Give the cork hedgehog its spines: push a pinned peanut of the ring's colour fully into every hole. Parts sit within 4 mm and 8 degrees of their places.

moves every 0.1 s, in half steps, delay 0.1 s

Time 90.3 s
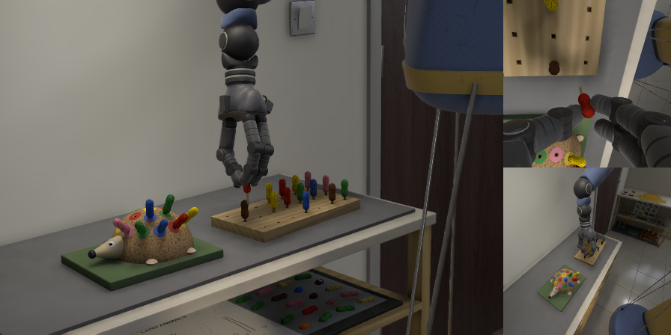C514 R481598639502595470566476429008t500485677i515513678m485520678e561468717

R412470446513506488500e358488461
R412476446513508488500e364488455
R409476445514508489500e365488446
R406478445514506489500e366492438
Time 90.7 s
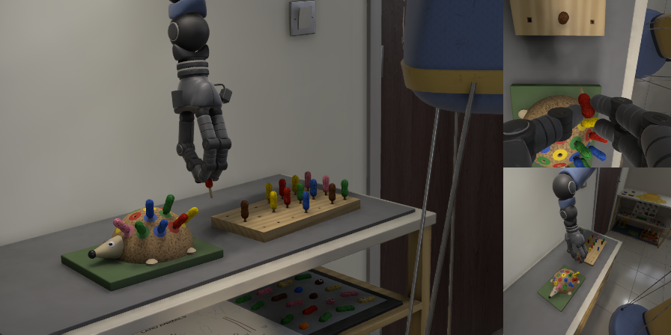C514 R465594629508597477560477424008t500485677i515513678m485520678e531465707

R408480447513506488500e370488430
R410488447512506489500e378496427
R409486448511506492500e388496424
R418496451510504493500e402504426
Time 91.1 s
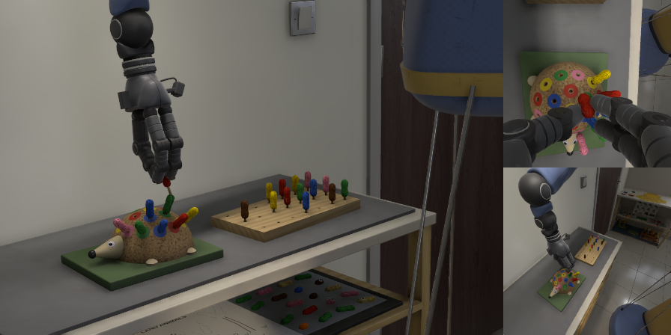C514 R446591618515598485555479419008t500485677i515513678m485520678e506463692

R429502458508504494500e416506431
R451518472e443514450
R472522486503502500500
R491518494
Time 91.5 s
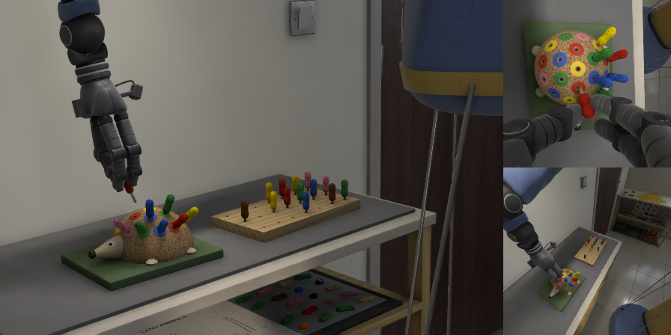C514 R432594611519598489552480417008t500485677i515513678m485520678e493465681

hold
hold
hold
hold
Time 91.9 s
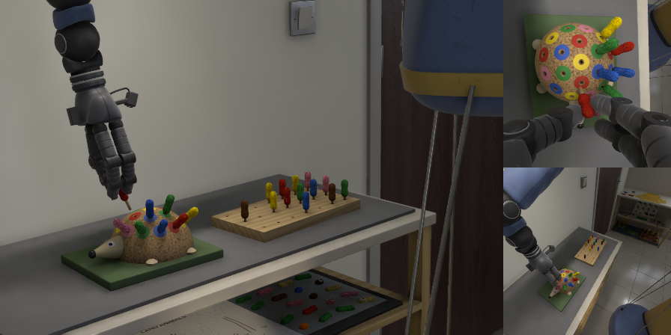C514 R432595611519598489552481417008t500485677i515513678m485520678e493465680

hold
R505506496500500497500
R509512496501500494500
R510516497
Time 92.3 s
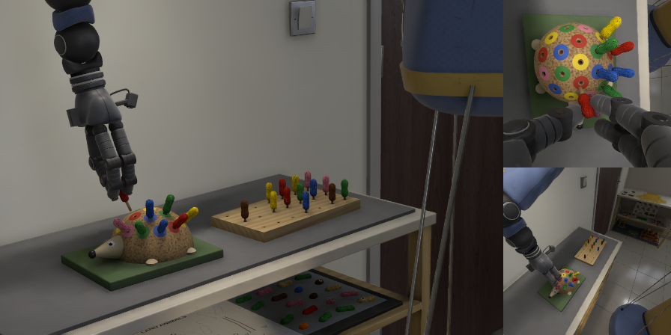C514 R432596611521597489552480417008t500485677i515513678m485520678e492467679

R507514500
R507516502
R508516504
R511520504
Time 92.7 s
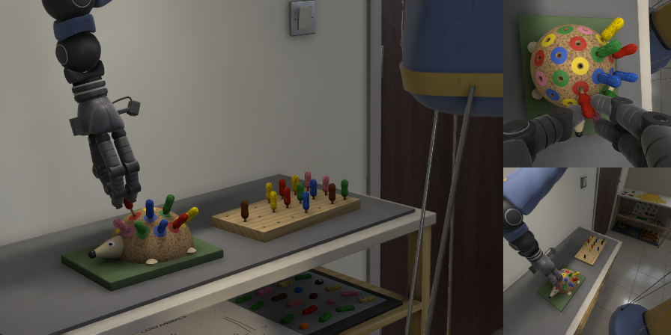C514 R433599611521597489552480417008t500486676i515513678m485520678e492469680

R512524506
R509520506t500499501i500487495
Rt500497501i500486494
Rt500497502
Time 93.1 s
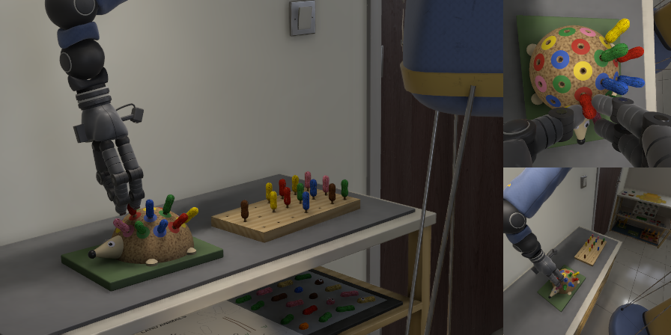C514 R434603612521597490552480417009t500484677i515512677m485520678e493470680

Ri500486493
R500498497t500502500i500490496
Rt500502499i500497499
Rt500501499i500502501m500501500
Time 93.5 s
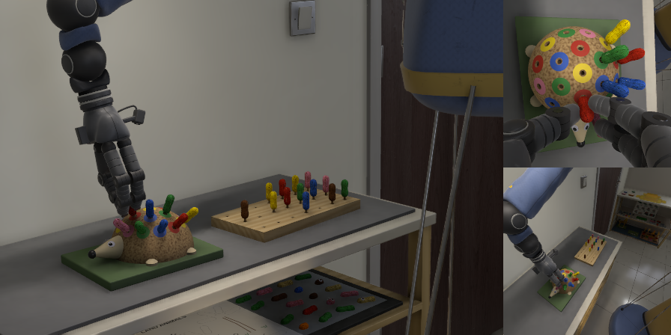C514 R435603612521597490552480417011t500482678i515511676m485520678e493471680

R499496498t500499499i500503501m500503500
R499492496t500497499i500504500m500504500
R493476490i500503500m500502500
R493460490m500498500
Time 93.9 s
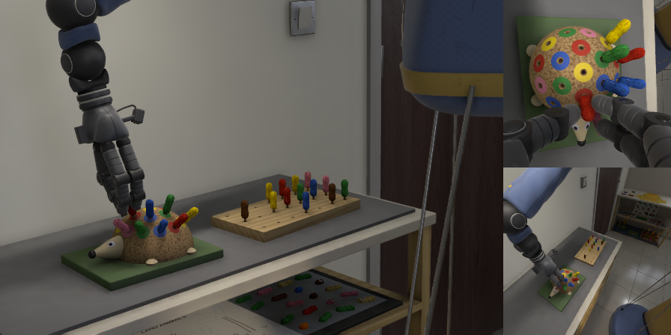C514 R434602612521597490552480417016t500480677i515515677m485523678e493470680

R521458512500502503500t500497500i500503500
R558472541498502504500t500499500i500503501e567484560
R582484563493504508500i500503501e595488581
R587494570493506510500t500501499
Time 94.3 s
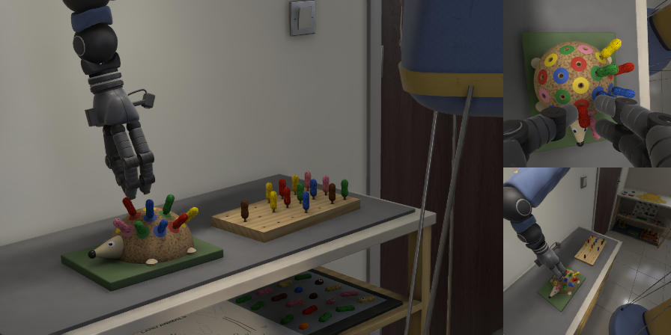C514 R443596619518598488551480416018t500478677i515518678m485520678e504466691

R589500569491506512500
R586500565490506513500i500501500
R586502565490506513500
R587504567491508514500e653506565
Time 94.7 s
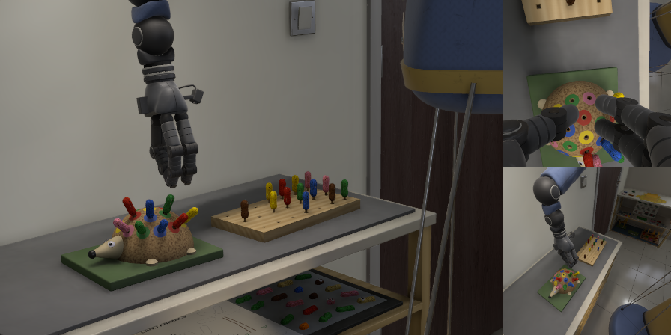C514 R461596634508598480549479415018t500479676i515519678m485520678e533467708

R587506567489508516500e659504556
R589506569489508516500e665502547
R587508567489508516500
R587512567489506516500
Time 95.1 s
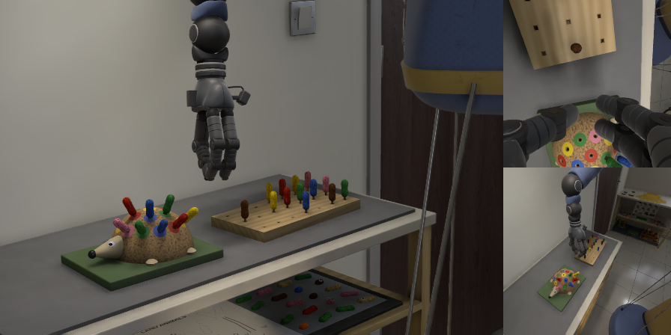C514 R478598649495596473547479414018t500479676i515519678m485520678e567467719

R586516565490506513500
R582518563491506512500
R576526558493506510500
R566530551494504509500
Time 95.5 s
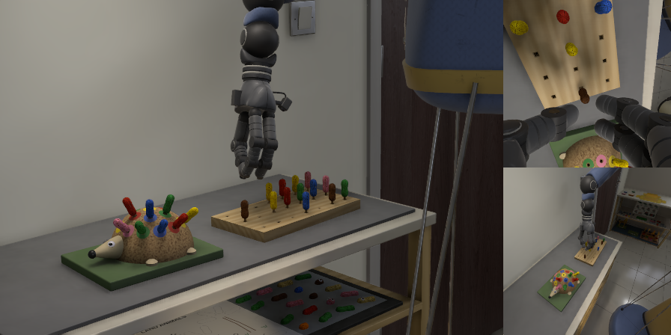C514 R495603663486594468545477414018t500479676i515519678m485520678e596468721

R546534535
R530532520500502503500
R512520506
hold
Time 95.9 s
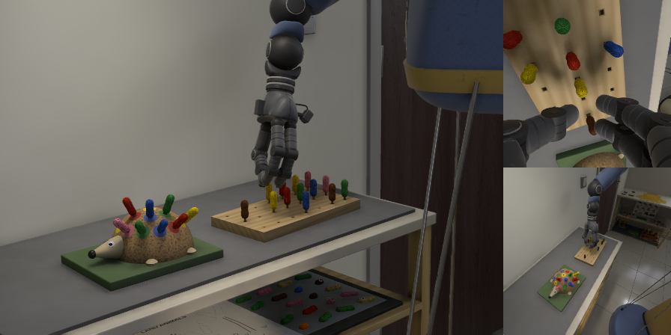C514 R502609668483593466545477414018t500479676i515519678m485520678e604468720

R500496497500500500500
hold
hold
R502510499
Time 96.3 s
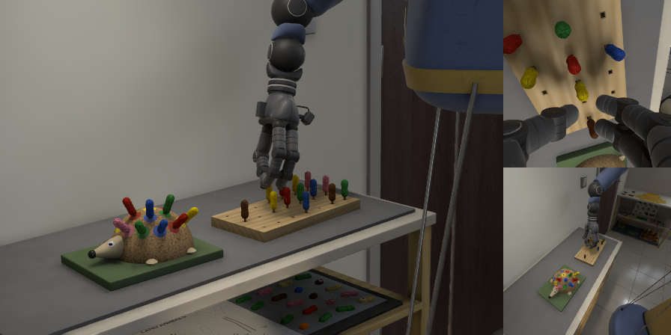C514 R502609668483593466545477414018t500479676i515519678m485520678e604468720

R500524500
R499534498499502498500
R499532496e474506502
R500520497500500500500
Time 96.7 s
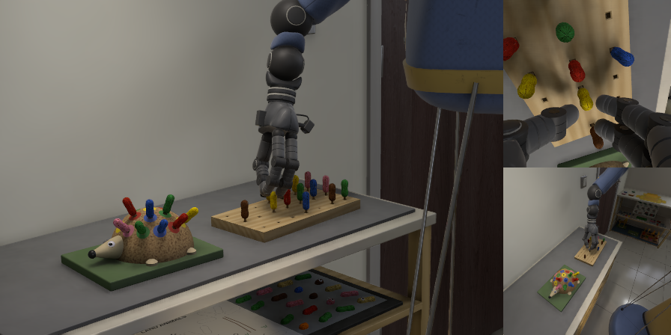C514 R502616668484592466544476414018t500479676i515519678m485520678e600470720

R502504499
hold
hold
hold
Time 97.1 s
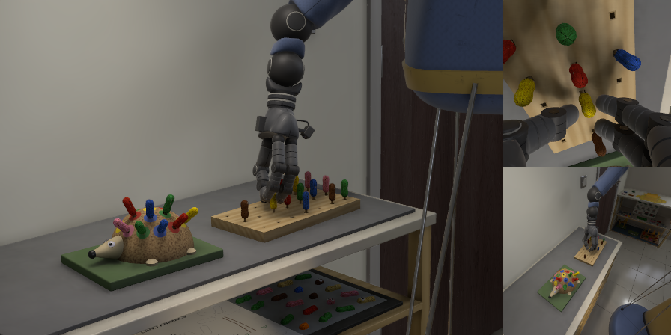C514 R502617669483592466544476414018t500479676i515519678m485520678e599470720

hold
Rt500507500i500490498
hold
Ri500490498
Rt500504500i500490498
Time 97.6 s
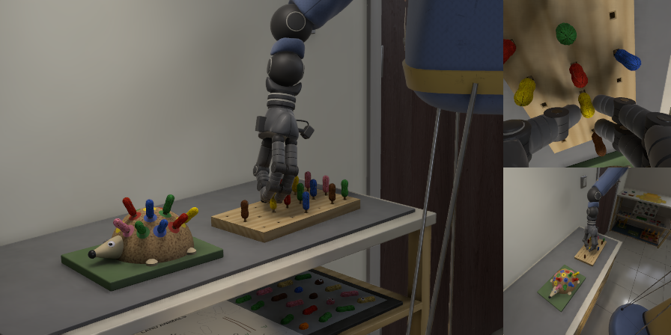C514 R502617669483592466544476414010t500483677i515513677m485520678e599470720

Rt500506499i500490497
Rt500508498i500489496
Rt500511497i500487495
Rt500512496i500486494
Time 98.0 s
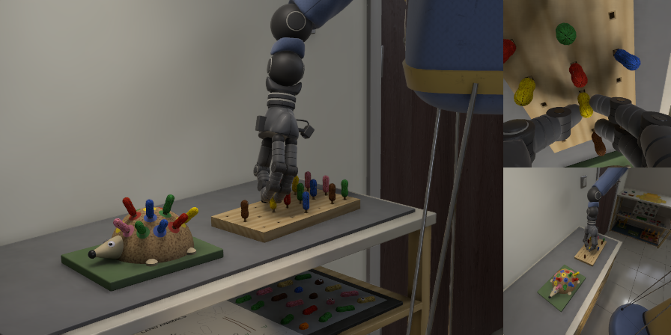C514 R502617669483592466544476414009t500484678i515512677m485520678e599470720

Rt500513495
hold
hold
R500476497
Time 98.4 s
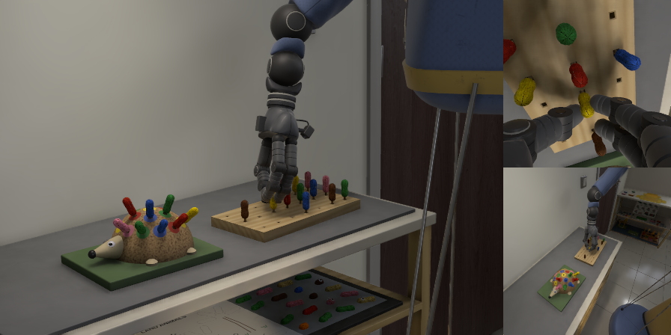C514 R502617669483592466544476414008t500485678i515512678m485520678e599470720

R498452494
R480434483503502498500
R459430468507506492500
R431436454510508487500
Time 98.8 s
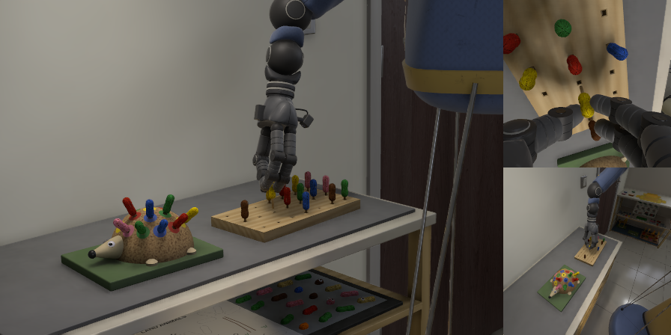C514 R499607667484593467543477413008t500485678i515512678m485520678e599468720

R418450444511510484500
R409462438514512482500e355494496
R408470437516512481500
R411474437517512480500
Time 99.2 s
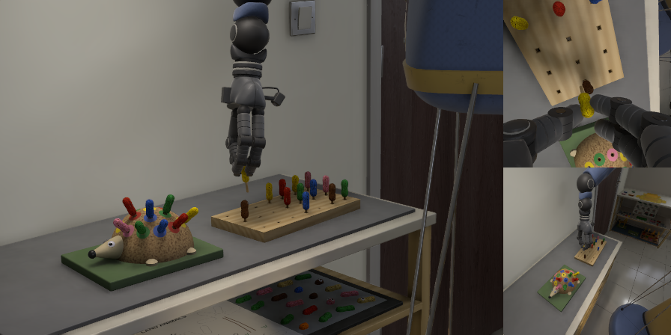C514 R480597654493597478532481407008t500485678i515512678m485520678e571467719

R416478441518514481500
R418480441518514481500
R418484441517514480500
R420488443517514480500
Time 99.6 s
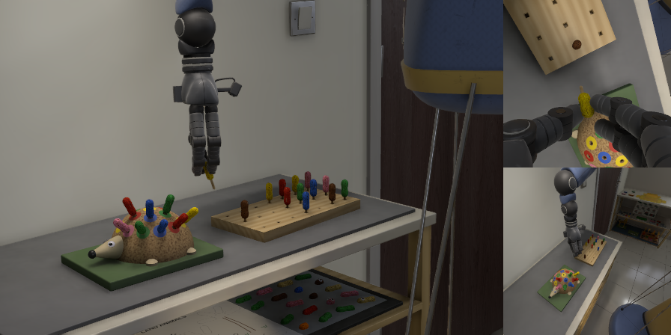C514 R463594642506599490520489403008t500485678i515512678m485520678e537466710

R417490442517514480500
R418492444518514481500
R420492443518514481500
R420494443517514482500e363502397
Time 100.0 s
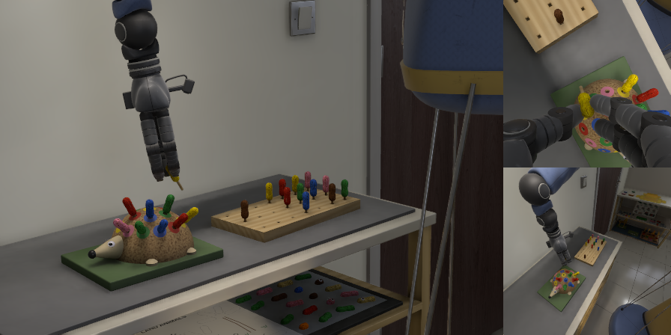C514 R448593632517598499510497401008t500485678i515512678m485520678e506467692

R422496443515512484500
R425498446515512484500
R429502448514510485500e394496385
R428506447513510488500e397482375
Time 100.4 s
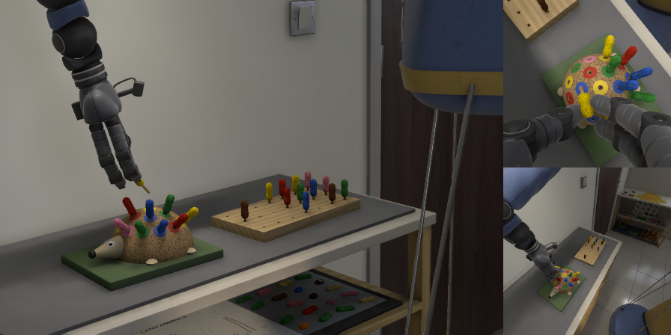C514 R432593621530595506501507400008t500485678i515512678m485520678e483466669

R430508447512510489500e403482370
R441522452512508489500e416494368
R453538458510506490500e427502369
R481544474508504494500e452506406
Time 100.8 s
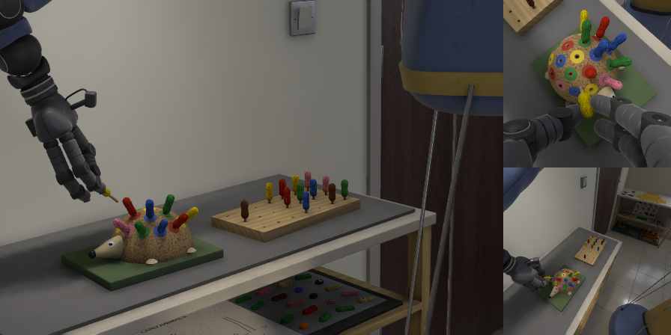C514 R417598610541590512495515401008t500485678i515512678m485520678e465464642

R506538495e480502457
R518520507501502502500e496496491
hold
hold
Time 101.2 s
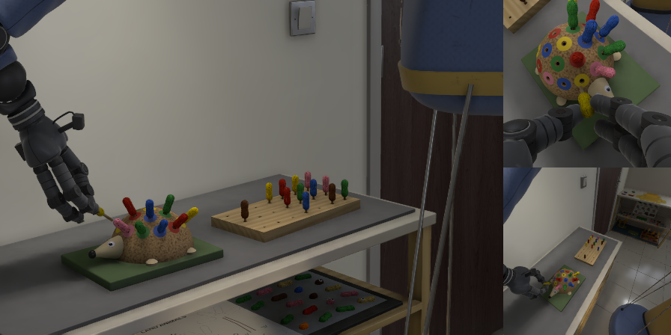C514 R419604610542590513494517402008t500485677i515512678m485520678e463463637

R499496496
hold
hold
R506504495
